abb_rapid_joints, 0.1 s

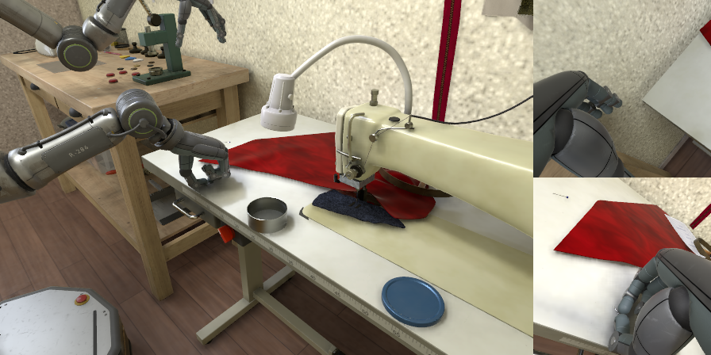R joints 9 -7 100 0 -68 -10, 606 -158 -5, 5 1 -100, 98 19 5, 0, tips 21 44 128, 23 64 130, 8 52 88, -12 48 79, -26 47 71. L joints 39 16 101 13 -101 13, 729 267 254, 0 0 -100, -100 0 0, 114, tips 18 13 147, 25 -124 148, 5 -124 149, -15 -125 145, -33 -123 122. Torso joints 807. Camera 464 -863 414, 33 80 -50, 92 -40 -4
T_ROB_R: MoveAbsJ [8.6,-7.0,99.7,-0.4,-68.2,-9.9], vmax, fine, tool0;
T_ROB_R: g_MoveTo 0.0;
T_ROB_R: Set_thumb [20.8,44.2,128.0];
T_ROB_R: Set_index [22.5,63.7,129.8];
T_ROB_R: Set_middle [7.6,51.5,88.1];
T_ROB_R: Set_ring [-11.7,48.0,78.8];
T_ROB_R: Set_little [-25.7,46.6,70.9];
T_ROB_L: MoveAbsJ [38.6,16.1,101.1,12.7,-101.0,13.0], vmax, fine, tool0;
T_ROB_L: g_MoveTo 114.2;
T_ROB_L: Set_thumb [17.9,12.6,147.0];
T_ROB_L: Set_index [25.1,-124.1,148.4];
T_ROB_L: Set_middle [4.7,-124.5,149.1];
T_ROB_L: Set_ring [-14.9,-125.3,144.6];
T_ROB_L: Set_little [-33.4,-123.0,122.4];
Set_torso [807.3];

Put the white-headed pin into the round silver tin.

T_ROB_R: MoveAbsJ [8.5,-7.1,99.6,-0.4,-68.0,-10.0], vmax, fine, tool0;
T_ROB_R: Set_thumb [20.8,48.2,128.0];
T_ROB_R: Set_index [22.9,61.7,129.7];
T_ROB_R: Set_middle [7.4,51.7,88.2];
T_ROB_R: Set_ring [-11.8,48.0,78.6];
T_ROB_R: Set_little [-25.2,46.3,71.5];
